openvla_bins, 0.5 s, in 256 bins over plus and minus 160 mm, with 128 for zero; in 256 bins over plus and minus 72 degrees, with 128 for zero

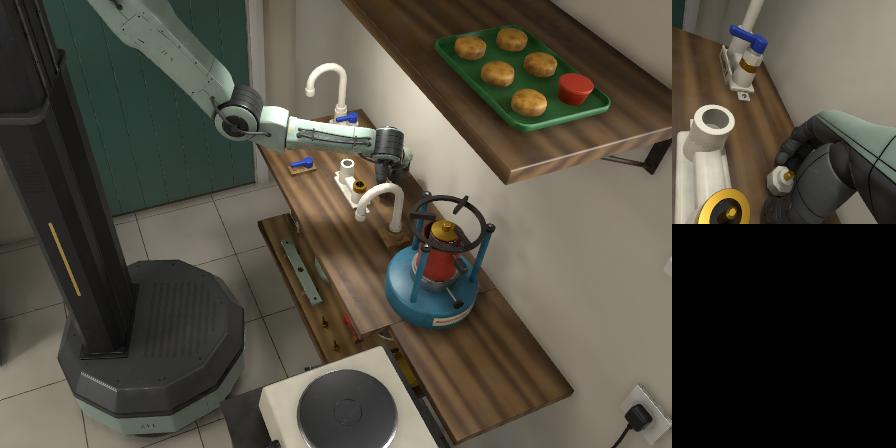R 134 -109 1653, -5 69 72, 38 -66 65, 45, tips 19 24 149, 31 88 150, 8 88 150, -14 48 80. Base. Camera 1899, 5 -69 -72

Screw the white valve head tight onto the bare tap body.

129 127 128 128 128 128 68 128 134 128 128 121 128 128 122 128 128 128 128 128 128 128
